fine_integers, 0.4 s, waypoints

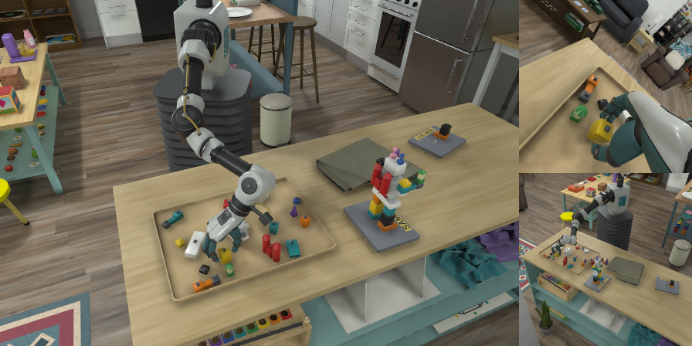R 213 -765 37, 0 0 -100, -83 -56 0, 43, tips 15 18 125, 24 75 126, 6 76 125, -10 40 66, -22 39 60. Base. Camera 400 -1404 833, -11 78 -62, 99 13 -1
21258,-76509,3696,-27754,14690,-56,4267,1540,1797,12452,2367,7542,12554,613,7587,12538,-975,4034,6585,-2168,3874,5952,0,0,0

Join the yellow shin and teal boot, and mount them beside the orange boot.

21286,-76505,3701,-27742,14725,187,3156,1540,2397,12452,2367,7042,12554,613,7087,12538,-978,4047,6588,-2151,3873,5957,45,18,1
